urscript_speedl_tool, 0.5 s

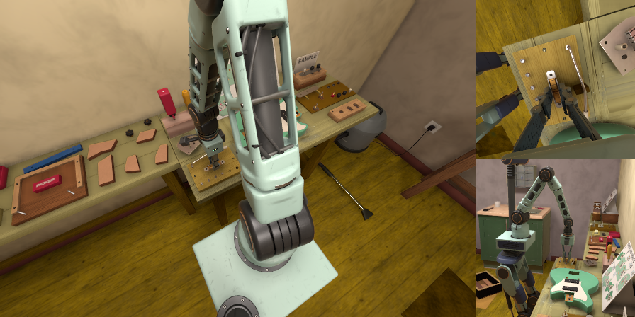R -97 639 398, 0 100 0, -49 0 87, 18. Base. Camera 668, 0 83 55, 100 0 0

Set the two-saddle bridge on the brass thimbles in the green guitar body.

speedl(in_tool([-0.001, 0.001, -0.042, 0.00, 0.00, 0.02]), a=5)
rq_move(255)
set_base([0.000, 0.000, 0.000])
